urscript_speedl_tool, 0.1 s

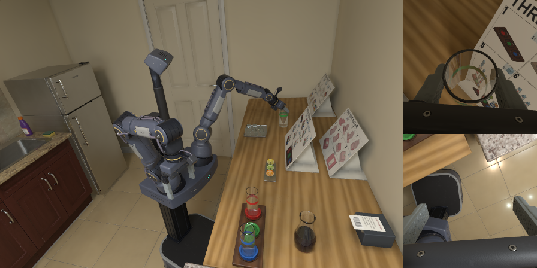R -148 557 653, 0 100 0, -59 0 -81, 110. L 494 727 1539, 64 70 31, 44 0 -90, 58. Base. Camera 991, -6 48 88, 99 13 0

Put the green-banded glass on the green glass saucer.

speedl(in_tool([0.000, 0.000, 0.000, 0.00, 0.00, 0.00]), a=5) # right
rq_move(0) # right
speedl(in_tool([-0.132, 0.118, -0.174, -0.18, -0.03, 0.07]), a=5) # left
rq_move(134) # left
set_base([0.000, 0.000, 0.00])
